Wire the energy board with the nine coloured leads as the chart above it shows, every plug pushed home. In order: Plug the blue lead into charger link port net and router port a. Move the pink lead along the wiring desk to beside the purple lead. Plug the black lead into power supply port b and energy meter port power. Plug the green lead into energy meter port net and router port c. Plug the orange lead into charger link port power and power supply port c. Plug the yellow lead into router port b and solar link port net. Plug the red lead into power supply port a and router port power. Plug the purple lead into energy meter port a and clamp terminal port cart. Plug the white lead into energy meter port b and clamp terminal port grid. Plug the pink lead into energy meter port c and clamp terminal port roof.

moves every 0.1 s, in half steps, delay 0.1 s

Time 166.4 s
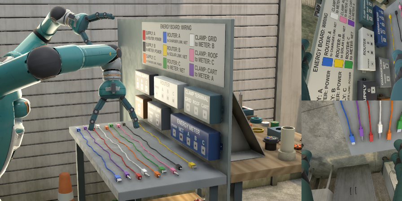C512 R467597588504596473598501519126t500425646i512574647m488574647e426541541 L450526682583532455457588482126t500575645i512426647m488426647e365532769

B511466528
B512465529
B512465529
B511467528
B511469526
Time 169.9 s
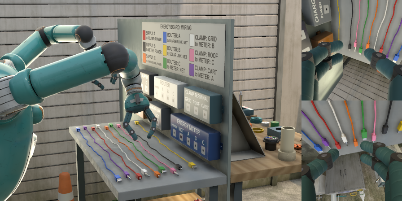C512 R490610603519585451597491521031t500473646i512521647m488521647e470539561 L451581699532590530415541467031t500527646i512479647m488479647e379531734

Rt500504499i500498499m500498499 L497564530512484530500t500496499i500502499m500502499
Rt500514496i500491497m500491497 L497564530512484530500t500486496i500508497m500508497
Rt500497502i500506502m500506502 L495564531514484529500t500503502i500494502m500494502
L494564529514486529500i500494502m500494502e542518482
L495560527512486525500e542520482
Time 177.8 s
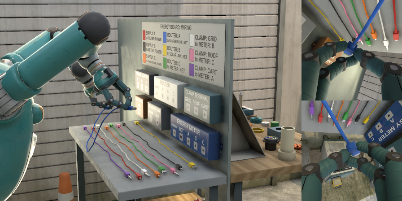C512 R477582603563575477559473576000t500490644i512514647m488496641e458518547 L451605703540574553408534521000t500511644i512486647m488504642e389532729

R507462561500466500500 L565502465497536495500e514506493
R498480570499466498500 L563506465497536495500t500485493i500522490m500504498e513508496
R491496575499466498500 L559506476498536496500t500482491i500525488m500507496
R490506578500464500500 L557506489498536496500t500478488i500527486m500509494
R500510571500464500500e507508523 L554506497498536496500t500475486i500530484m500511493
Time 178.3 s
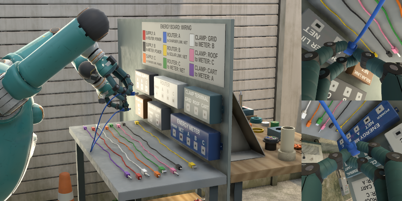C512 R477575622567574499530474592000t500490644i512514647m488496641e457515551 L469605694558573535422538550000t500510644i512486647m488505641e393533728

R512506558500466500500e506508508 L550504503498534496500t500472483i500533482m500513492
R526504545500466500500i500481492 L547504506498534496500t500473484
R533504537502468499500 L545504507497532495500t500477487i500531484m500509495
R530506526503476501500 L536504505500526496500t500482491i500527487m500505497
R519504517500484500500 L523500502501518497500t500488495i500522490m500501500
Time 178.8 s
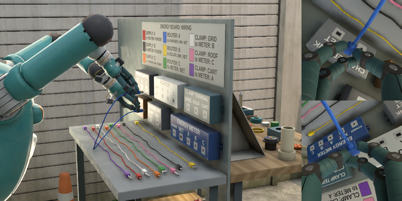C512 R483577636564574520501473596000t500490644i512514647m488496641e460519553 L483607694569571514443541571000t500509644i512486647m488506641e390537732

R508502507500492500500 L512500501t500489495
Lm500501499
hold
hold
hold
L506512495496502502500e510498493
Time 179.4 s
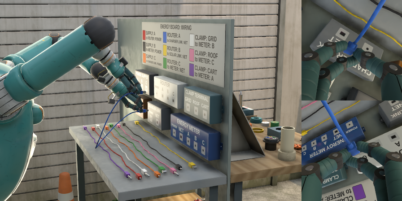C512 R484577638563574523496473596000t500490644i512514647m488496641e461521552 L485607694570571511447541574000t500511645i512486647m488505641e390538732

L513524490495504504500
L519534484494504507500
L523544483494506510500
L524540482495506509500
L523534487496504506500
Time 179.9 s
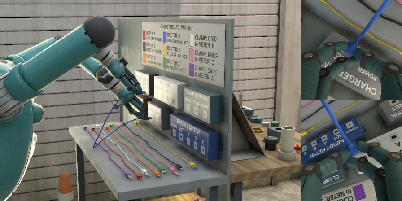C512 R484577638563574523496473596000t500490644i512514647m488496641e461521552 L489615691566575504448541574000t500511645i512486647m488505641e395540730

L519520493497502504500
L515508499
hold
L503500501
hold
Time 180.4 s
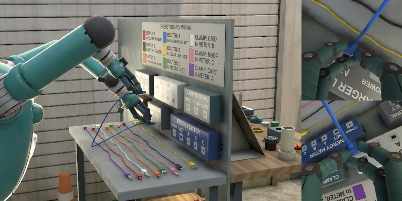C512 R484577638563574523496473596000t500490644i512514647m488496641e461521552 L493619689564577503447541574000t500511645i512486647m488505641e400543727

hold
L502500504507498492500
L504500505513494485500
L508500503508496489500
L508500503503498496500
L509498505
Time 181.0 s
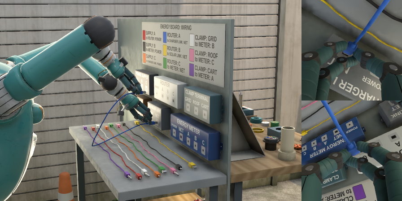C512 R484577638563574523496473596000t500490644i512514647m488496641e461521552 L495619690569572509448540576000t500511645i512486647m488505641e401544727

L509500505
L511500504t500485493i500523489m500503498
L512502506t500481491i500525488m500506497
L512502507t500478488i500528486m500509495
Lt500475485i500531483m500511493
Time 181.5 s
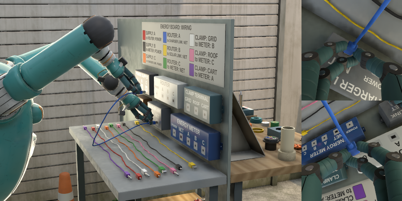C512 R484577638563574523496473596000t500490644i512514647m488496641e461521552 L496619690569572509448540576000t500510644i512486647m488505641e401545727

Lt500472483i500533482m500513492
R503500501 Lt500470480i500536479m500514490
hold
Rt500511495i500480491 L505500502t500470481
L504500500
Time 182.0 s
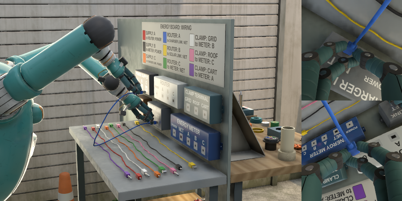C512 R484577638563574523496473596000t500490644i512514647m488496641e461521552 L496619691569572509448540576000t500509644i512486647m488507640e402545727

L507500501
L511500504e503494496
L514500507e505498496
L516500506e506500495
L520500508
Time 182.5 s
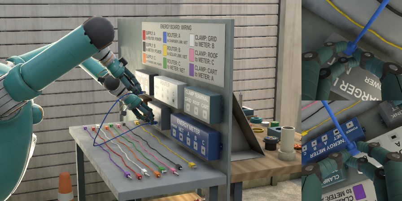C512 R484576638563574523496473596000t500490644i512514647m488496641e461521552 L497619691569572509448540576000t500509644i512486647m488507640e402545726

L520504508
L522500509501500497500t500468478i500533483
L520502508
L520502508
hold
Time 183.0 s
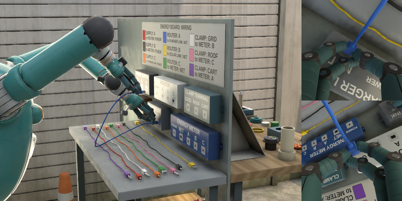C512 R484577638563574523496473596000t500490644i512514647m488496641e461521552 L498619691569572508449540576000t500509643i512486647m488507640e403545725

hold
L512500506t500477486i500525489m500509494
L505500502t500493497i500508498m500503499
L504500503t500501500i500499500m500499500
L503500501t500502500i500498500m500498500
Lt500502500i500497500m500497500
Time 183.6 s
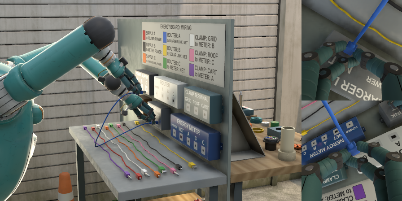C512 R484577638563574523496473596000t500490644i512514647m488496641e461521552 L498619691569572508449540576000t500510644i512484648m488507641e402545726

L501500497t500504500i500497499m500494501
L498500496t500509501i500492499m500479504
L496500495i500495499m500477505
L496500497t500506502i500498500m500481505
L495498498t500504501m500489503
